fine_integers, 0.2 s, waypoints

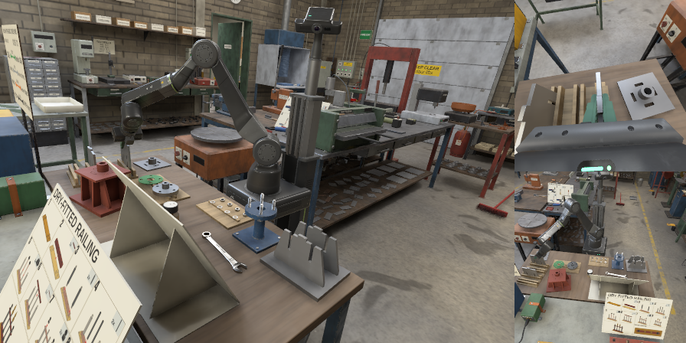R 480 -481 127, -5 -68 -73, -100 7 1, 8. Base. Camera 911 882 548, -63 -69 -35, -76 65 9
48027,-48142,12665,17124,-18237,6732,792,0,0,0

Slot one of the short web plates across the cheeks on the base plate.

48029,-46782,17443,17271,-18119,6895,0,3,0,-1
